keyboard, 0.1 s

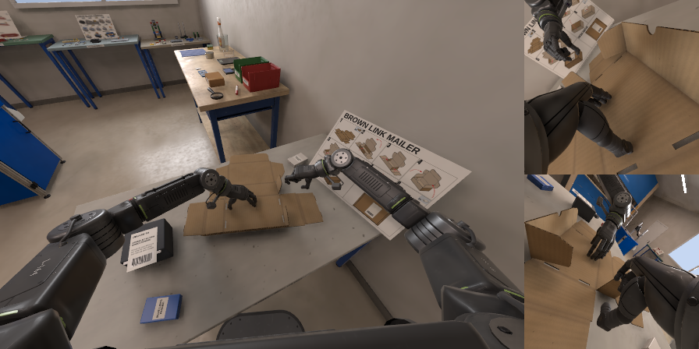R 128 535 430, -25 97 5, -95 -26 15, 28, tips 13 11 90, 13 68 91, 5 37 62, -9 34 56, -18 33 50. L -80 597 378, 2 100 1, -99 2 -17, 81, tips 13 6 103, 18 -89 104, 3 -90 105, -11 -90 102, -24 -88 86. Base. Camera 610, 0 74 68, 100 0 0

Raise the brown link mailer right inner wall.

R> d18 f9 s8 L> x1
